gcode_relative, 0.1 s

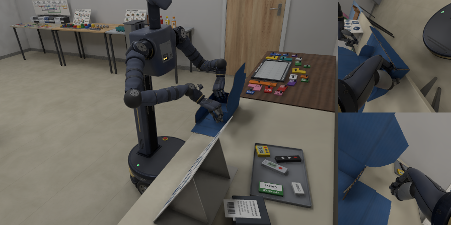R 548 -196 828, 30 2 -95, 95 6 30, 0, tips 13 41 123, 22 48 125, 4 50 125, -12 51 122, -28 86 109. L 424 150 779, 24 17 -95, 5 98 19, 5, tips 15 -34 125, 21 -54 126, 4 -53 125, -13 -49 121, -28 -51 110. Base. Camera 987 -1339 1543, -48 73 -48, 85 52 -6

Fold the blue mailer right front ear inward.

T1 G91 G1 X12.8 Y0.1 Z-17.8
T2 G91 G1 X0.0 Y0.0 Z0.0 A0.0 B0.0 C0.0 S0.0
